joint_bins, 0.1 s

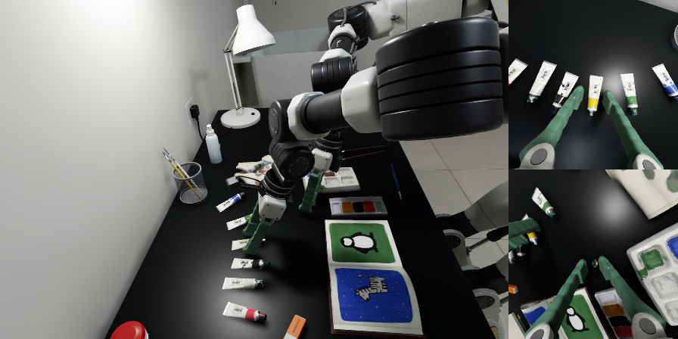R joints 112 3 -96 85 -68 -24 6, 591 65 21, 28 20 -94, -27 -92 -28, 24. L joints 127 16 -121 82 -54 -17 -16, 728 189 20, 42 7 -90, 13 -99 -2, 41. Torso joints 354. Camera 597 687 582, 16 -80 -58, -99 -12 -11

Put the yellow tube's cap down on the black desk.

132 128 130 133 122 128 135 82 134 129 126 134 127 130 133 86 125
